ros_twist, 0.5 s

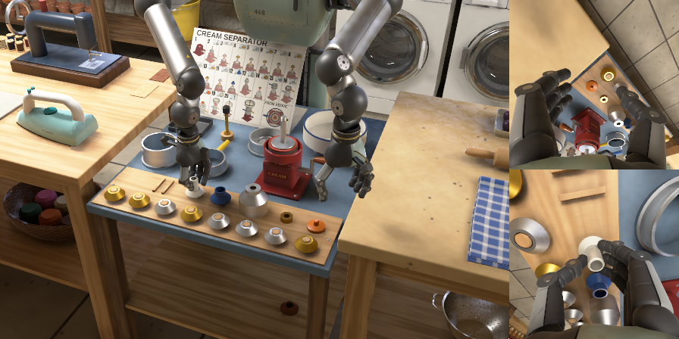R 593 -78 46, -6 0 -100, -99 8 6, 19, tips 0 -18 144, 23 14 146, 0 19 147, -23 14 145. L 687 362 204, -1 0 -100, 69 -73 -1, 69, tips 0 44 145, 23 -43 147, 0 -43 147, -23 -43 147. Base. Camera 1735 573 1010, -76 -31 -58, -37 93 -1

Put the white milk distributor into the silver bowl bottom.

right_twist: {linear: {x: -0.023, y: 0.035, z: 0.192}, angular: {x: 0.00, y: 0.00, z: 0.00}}
right_gripper: {position: 0.004}
right_thumb: {thumb_x: 0.000, thumb_y: 0.002, thumb_z: 0.000}
right_index: {index_x: 0.000, index_y: -0.004, index_z: -0.001}
right_middle: {middle_x: 0.000, middle_y: -0.006, middle_z: -0.002}
right_ring: {ring_x: 0.000, ring_y: -0.003, ring_z: 0.001}
left_twist: {linear: {x: 0.000, y: 0.000, z: 0.000}, angular: {x: 0.00, y: 0.00, z: 0.00}}
left_gripper: {position: 0.070}
left_thumb: {thumb_x: 0.000, thumb_y: 0.000, thumb_z: 0.000}
left_index: {index_x: 0.000, index_y: 0.000, index_z: 0.000}
left_middle: {middle_x: 0.000, middle_y: 0.000, middle_z: 0.000}
left_ring: {ring_x: 0.000, ring_y: 0.000, ring_z: 0.000}
cmd_vel: {linear: {x: 0.000, y: 0.000}, angular: {z: 0.000}}
